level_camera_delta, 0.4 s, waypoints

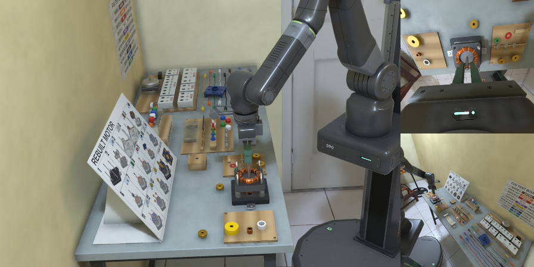R 75 698 1127, 1 100 0, 4 0 100, 14. Base. Camera 826, -4 47 88, 100 9 0

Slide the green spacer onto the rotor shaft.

R485484549500493500509 B500500500
